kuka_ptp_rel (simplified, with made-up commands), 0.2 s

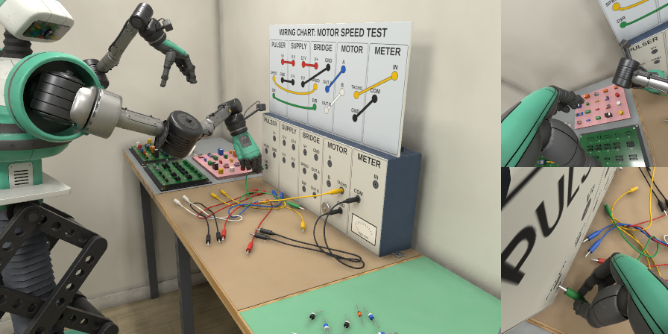R joints 69 17 -54 55 31 -98 145, 662 -208 58, 40 20 -89, -32 -88 -35, 0, tips 15 36 124, 16 58 125, 7 45 63, -10 43 56, -22 42 51. L joints 91 9 -55 97 47 -115 65, 488 -39 353, 0 0 -100, -100 0 0, 96, tips 15 12 123, 21 -106 124, 4 -106 125, -13 -107 122, -28 -104 102. Torso joints 253. Base. Camera -320 -1164 510, 67 67 -31, 70 -71 -1

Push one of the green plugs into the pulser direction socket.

R: PTP_REL {A1 0.05, A2 -0.20, A3 -0.03, A4 -0.56, A5 -0.08, A6 0.34, A7 -0.14}
R: SET_thumb({thumb_x 0.0, thumb_y -3.0, thumb_z 1.1})
R: SET_index({index_x 0.0, index_y 3.1, index_z 1.1})
R: SET_middle({middle_x 0.0, middle_y -0.1, middle_z 2.0})
R: SET_little({little_x 0.6, little_y -1.0, little_z 0.8})
